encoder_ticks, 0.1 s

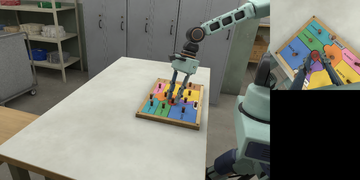R joints 103 59 85 134 -54 50 -43, 346 -119 900, 17 29 -94, 87 -50 0, 32. Torso joints 337. Base. Camera 249 699 1335, 29 -84 -45, -94 -34 2
3222,2714,3018,3574,1430,2621,1557,32,337,0,0,2048

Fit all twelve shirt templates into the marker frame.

3249,2702,3085,3560,1483,2667,1543,32,336,0,0,2048
